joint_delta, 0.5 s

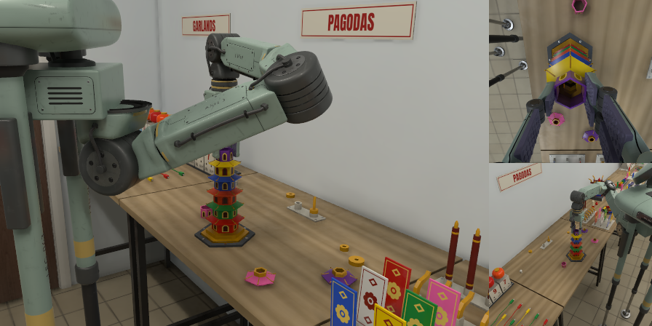R joints 19 111 -65 127 -58 95 -6, 431 260 233, 0 1 -100, 87 49 0, 36. Torso joints 619. Base. Camera 402 -844 507, 7 96 -27, 100 -7 1

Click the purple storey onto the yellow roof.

R501501501502501500501464 T498 B500500500
